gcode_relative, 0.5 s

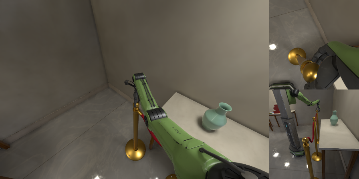R 611 -178 942, -52 27 -81, 69 -42 -59, 59, tips 15 10 125, 24 83 125, 7 83 126, -10 40 66. Base. Camera 130 -24 1547, 71 -21 -67, -28 -96 0

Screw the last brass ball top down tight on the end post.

G91 G1 X-0.4 Y3.6 Z-0.4 A2.1 B-0.1 C59.7 S58.7
